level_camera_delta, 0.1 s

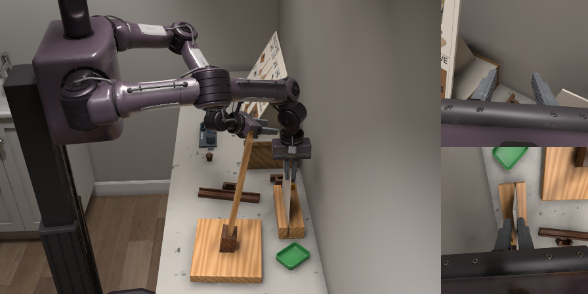R 177 938 1259, 1 100 0, -100 1 1, 10. L 129 900 1480, 82 39 41, 44 0 -90, 55. Base. Camera 1161, -2 55 84, 100 4 0

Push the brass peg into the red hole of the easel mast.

R500500500500500500490 L500500500 B500500500
